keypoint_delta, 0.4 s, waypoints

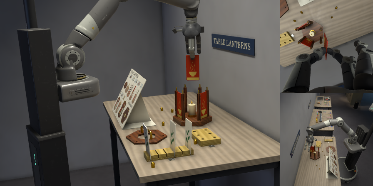R 271 262 1934, 2 99 11, 21 -11 97, 0, tips 0 -11 175, 30 95 176, 0 9 178, -30 94 177. Base. Camera 614, -1 23 97, 100 6 0

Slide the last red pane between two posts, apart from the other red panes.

R498507499503500501503500501t500511495m500484492r500500500 B500500500
